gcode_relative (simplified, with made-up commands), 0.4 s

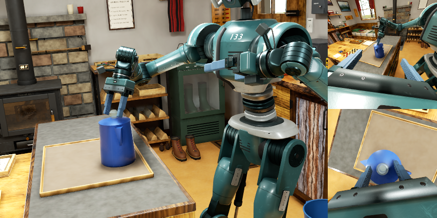R 516 -139 192, 39 14 -91, 32 -95 -1, 62. L 350 291 360, 23 -95 -21, -93 -16 -32, 110. Base. Camera 956 1094 525, -45 -86 -25, -88 48 -7

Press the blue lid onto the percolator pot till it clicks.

T1 G91 G1 X-38.0 Y-13.4 Z60.8 A0.1 B-0.1 C0.0 S110.0
